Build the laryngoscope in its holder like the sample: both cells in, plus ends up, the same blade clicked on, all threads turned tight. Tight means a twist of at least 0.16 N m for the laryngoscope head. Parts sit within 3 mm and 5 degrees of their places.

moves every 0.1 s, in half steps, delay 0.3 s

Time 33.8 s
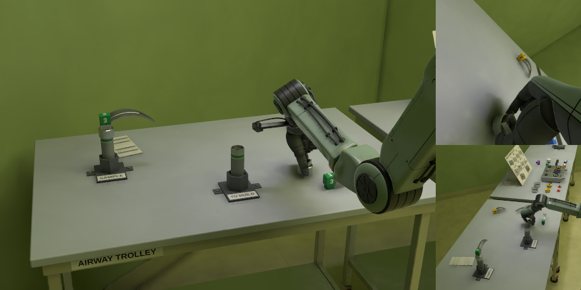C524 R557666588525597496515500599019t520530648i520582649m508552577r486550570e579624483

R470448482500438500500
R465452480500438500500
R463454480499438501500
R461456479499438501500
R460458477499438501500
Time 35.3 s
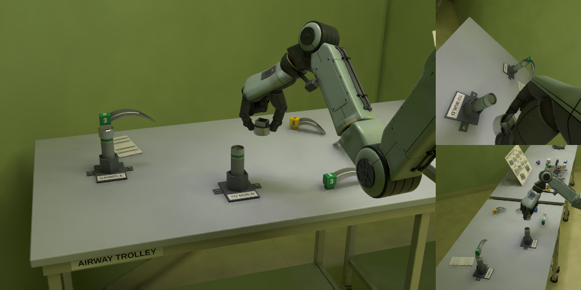C524 R524631572501596527400500502019t520530648i520582649m508554576r486552568e579619494

R471526486499446501500
R485526492499456501500
R496522498497468500500
R500512500499484501500
hold
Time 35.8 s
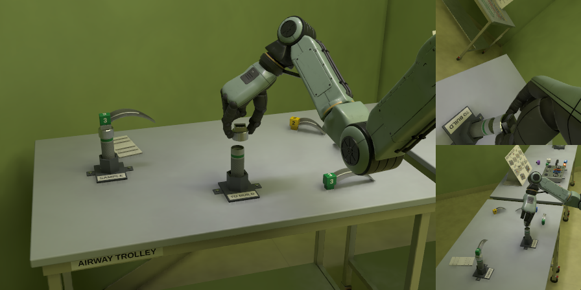C524 R512634567488596524412501452019t520530648i520582649m508554576r486552568e574613501

R501498499500500500500
hold
R500500500
R500506503
R500512503500502497500
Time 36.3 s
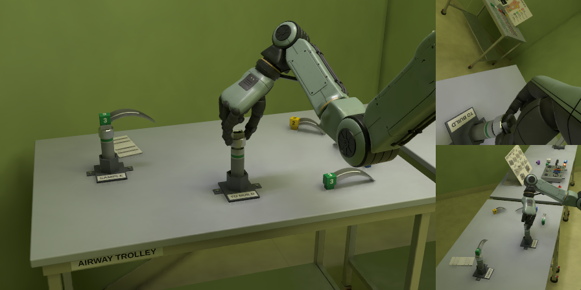C524 R512637567484597521420500440019t520530648i520582649m508554576r486552568e573611503

R500514500
R499512499
R500512500
R501510501
hold
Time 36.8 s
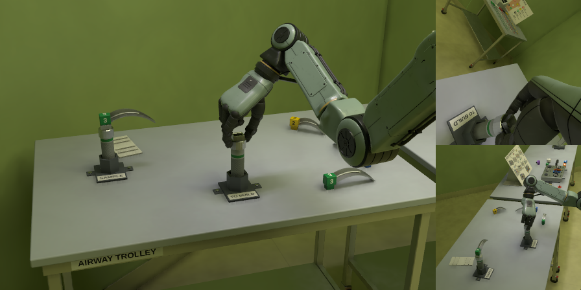C524 R512639567485597521420501440019t520530648i520582649m508554576r486552568e573611503

hold
R499504499500526500500
R499502499499554499500
R499502499496568498500
R497502500493576498500
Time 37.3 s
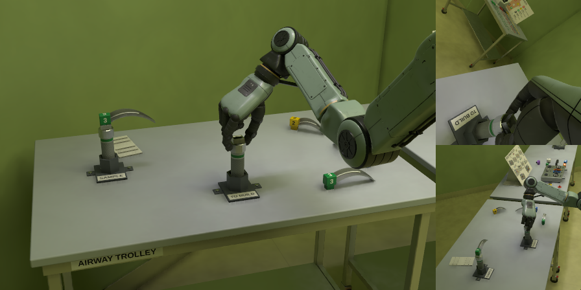C524 R512641567486597521418501443019t520530648i520582649m508554576r486552568e574613501

R496502501492580500500
R497502503490578501500
R499502501487576501500t502515497i502485497
R500502503487574504500
R500502503486574505500
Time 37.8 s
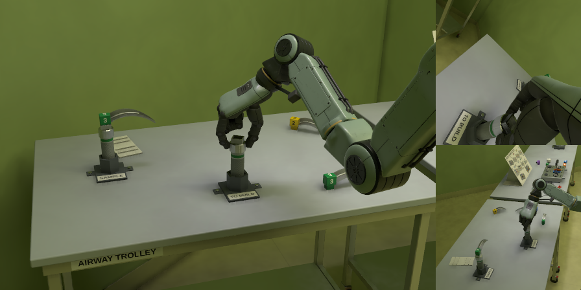C524 R511641567500598520400500500019t519530648i520582649m508554576r486552568e575620491

R503502503486574508500
R504502502487574512500
R504502502488574514500
R503502500490572515500
R504502499492572515500
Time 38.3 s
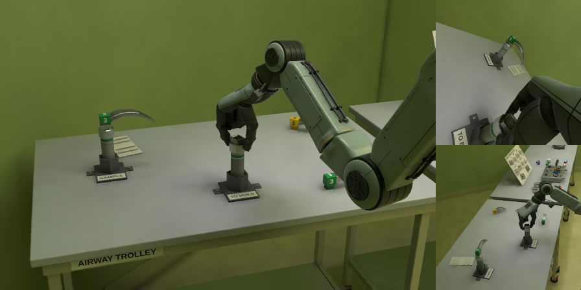C524 R512641567504600504424501565019t519530648i520582650m508554576r486552568e574623484

R503502497495574515500
R503502497498574515500
R504502496499572514500
R503502494501572513500
R500502494502574511500
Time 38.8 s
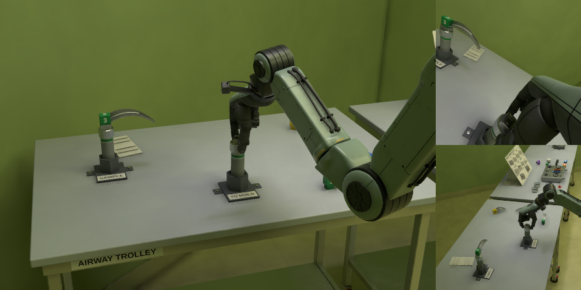C524 R512641567488599498485500599019t519530648i520582650m508554576r486552568e572625478

R497502494504574507500
R496502496503576506500
R496502496503576503500t503515496
R494502497500568500500
R496500498499548499500t501508498i501492498
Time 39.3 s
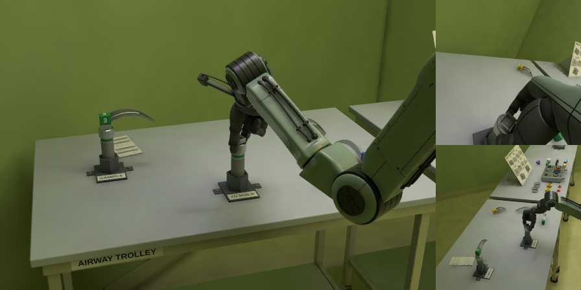C524 R513641567479597512552500585019t519530648i520582650m508554576r486552568e566624476

R499500499499522499500t499500500i500499500
Ri500501500
Rt500499500
R500500500500484500500i500501500
R501500501500460500500t500499500i500501500
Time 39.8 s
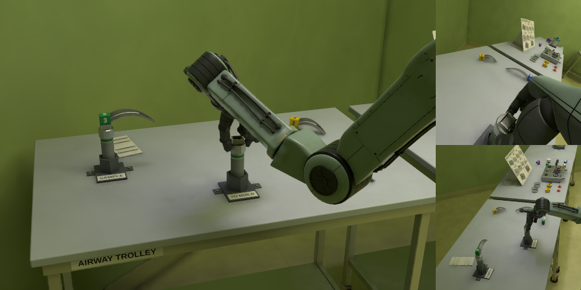C524 R512641566487596523588500548021t519529648i520583650m508554576r486552568e555617481

R503500503497438500500t500496500i500504500m500500501r500500501
R504498504497426497500i499505500m500499506r500498505
R503498506497422494500i500503500m500498509r500499506
R500500506496424493500m500498509r500499506
R498500507498426491500i500499500m500500507r500499506
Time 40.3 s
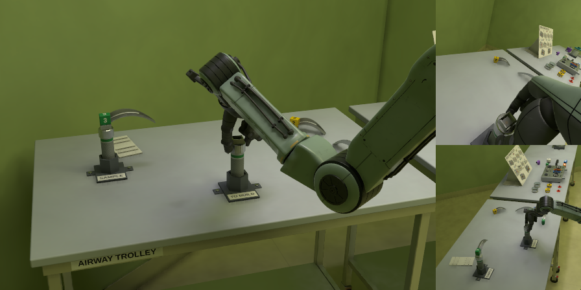C524 R512641566482597517571501570025t519526648i520586650m508554576r486552568e561621478

R498498504498426489500t501500500r500498505
R497498503501426486500m499501503r500498504
R497498503503428486500
R496498501505428485500m500500501
R494498500506428483500
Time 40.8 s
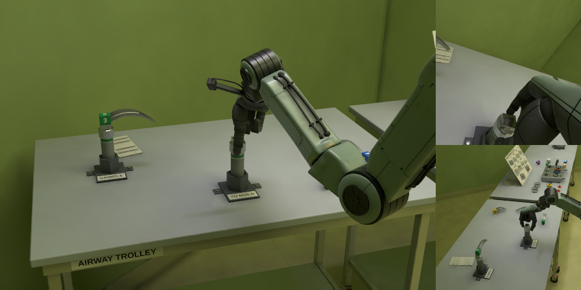C524 R512641567484599500506501600028t519524648i519589650m508552588r486549578e571625477

R494500500510426485500
R497502500512426486500
R499500496513428488500
R499498496513428491500
R500500497513428493500
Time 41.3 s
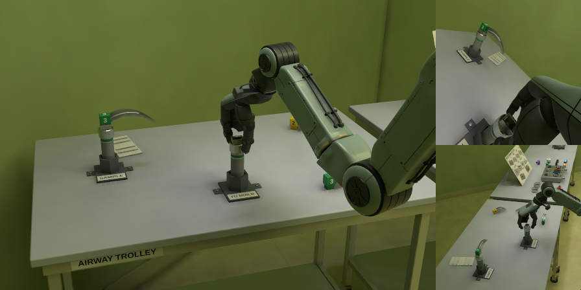C524 R512641567501600501440500580028t520524648i519589650m508552589r486548580e573624481

R503502497514428495500
R503502497513426499500
R503500497511424500500
R504500499508422500500
R503500500506420500500
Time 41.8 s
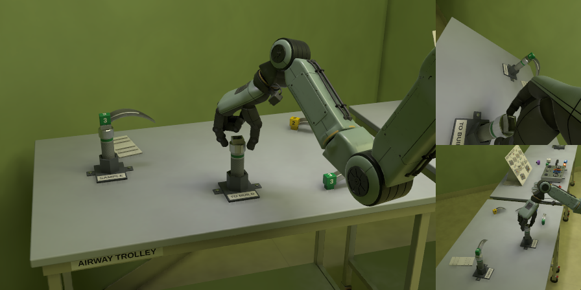C524 R512641567504598517403500522028t520524648i519589650m508552589r486548580e575622487

R504500502503422500500
R504500502501428501500
R504500502499444501500t500502500i500496500
R501500501499472499500t500504500i501494500
R500502500i501494500
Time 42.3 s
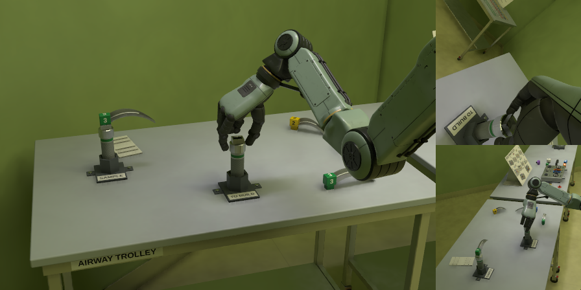C524 R512641567486596522417500444028t520524648i519589650m508552589r486548580e573612502

Rt500504500i501494500
Rt500499500i500499499
R500500500500500500500t500505499i500494498m500500499r500500499
Rt501511498i501488497m500500496r500500497
R500500500500510500500t501517497i502484497r500500496
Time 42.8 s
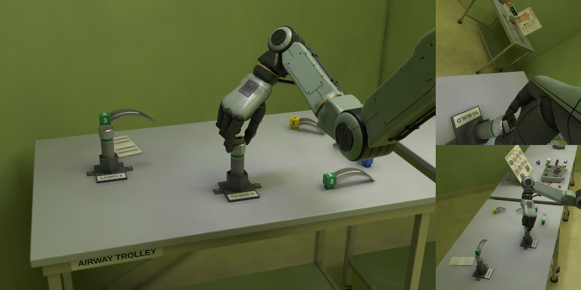C524 R512641567482597519429500429022t520527649i520583650m508552589r486548580e572609505

R499500499500536500500m500500496r500500496
R499500499499558499500i502484496m500500496r500500497
R497500497497574500500m500500496r500500497
R497500500496580498500m500500496r500501497
R496500501493580498500t503516496m500500496r500501497
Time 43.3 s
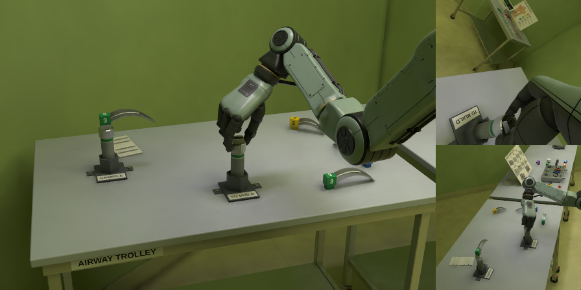C524 R512641567486597521418500443020t519528648i520582650m508553585r486548575e574614500

R496500501492578500500m500500496r500501497
R497500503490576501500
R498500504487574504500m500501498r500501497
R500500503486574505500
R501500504486572508500
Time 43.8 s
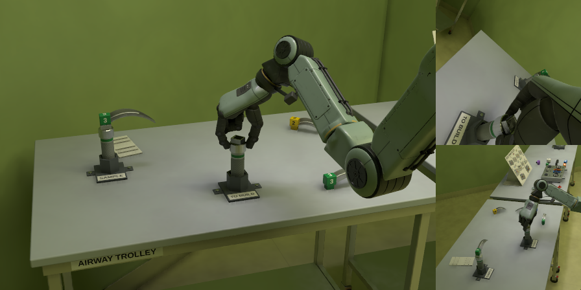C524 R511641567501598519400500507020t519528648i520581650m508553578r486549571e575621489

R503500503487572509500m500501499r500502499
R504500502488574511500
R503500500490574515500
R503500500491572517500
R504500499494572517500
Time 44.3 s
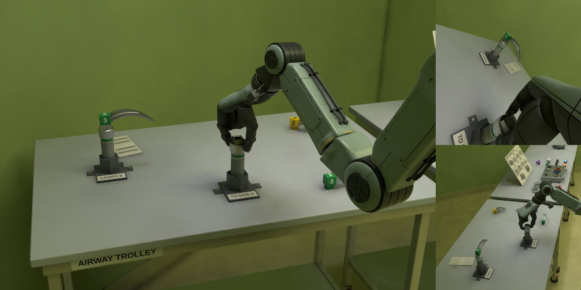C524 R512641567503600503429500570020t519528648i520581650m508554576r486551567e574624483

R504500499497572514500
R503500497499570514500
R502502496499572514500
R502502496501572513500
R500502494504574510500
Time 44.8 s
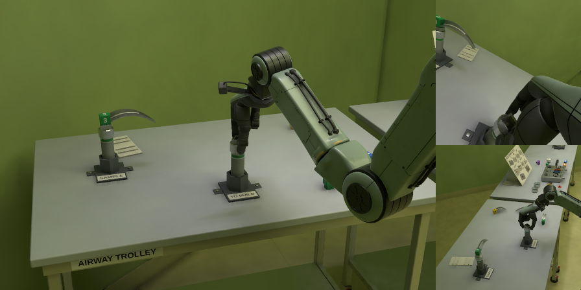C524 R512641567487599499491500600020t519528648i520581650m508554576r486552567e572625477

R499502493503578506500
R497502494503578503500
R496500496501572501500
R494500497500562500500t503512498i502488498
R497500500499536499500t501504499i501496499
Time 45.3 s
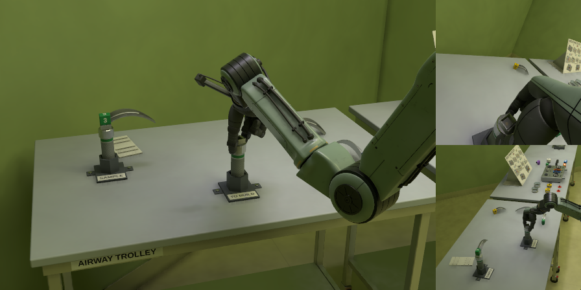C524 R512641567480597514558500581020t519528648i520581650m508554576r486552567e564623476

R500498500499512499500t500499500i500500499
Ri499500500
R500498500499496501500t500499500i500501500
R501500501499472501500i500501500
R503500503499446499500t500497500i500502500
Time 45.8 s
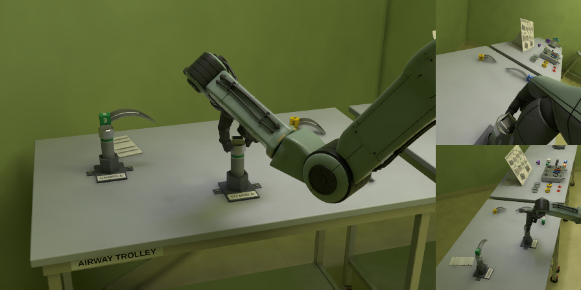C524 R512641567488597523588500548022t519527648i520583650m508554576r486552567e554617481

R504500502497432497500t500497500i500503500
R503500503497424497500i500503500m500500501r500499501
R501500504497422494500i500503500m500499506r500498506
R498500504498424491500m500498509r500497508
R498500504498426489500m500498509r500497508
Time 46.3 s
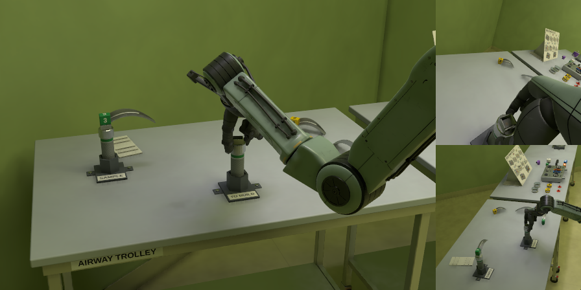C524 R512641567481597514560500580027t519524648i520586650m508554576r486552567e565623476

R498498504499428487500m500500507r500499506
R497498503501428486500r500500504
R496500501503426486500m500500503
R494500500505426485500
R494498500508428485500r500500501
